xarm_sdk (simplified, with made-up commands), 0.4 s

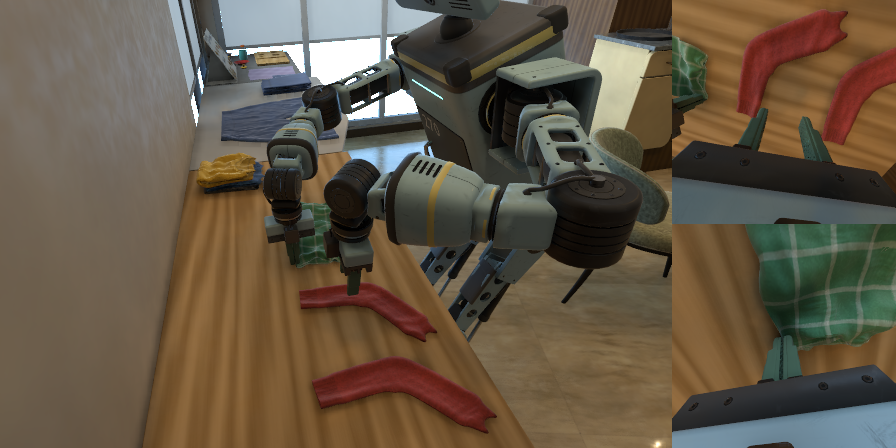R 512 85 816, -3 0 -100, -100 1 3, 2. L 436 334 942, 1 -17 -99, 2 99 -17, 45. Base. Camera 579 905 1445, -18 -82 -55, -97 23 -4
right.set_servo_cartesian([512.3, 84.6, 816.0, 178.4, 0.2, -90.5])
right.set_gripper_position(14)
left.set_servo_cartesian([436.5, 334.4, 941.6, -170.3, 0.5, 179.0])
left.set_gripper_position(344)
base.move(0.0, 0.0, 0.0)

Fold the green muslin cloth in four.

right.set_servo_cartesian([510.0, 84.4, 828.3, 176.1, 0.0, -90.5])
right.set_gripper_position(1)
left.set_servo_cartesian([447.0, 277.9, 925.2, -157.5, 1.5, 177.7])
base.move(-0.1, -0.1, 0.0)
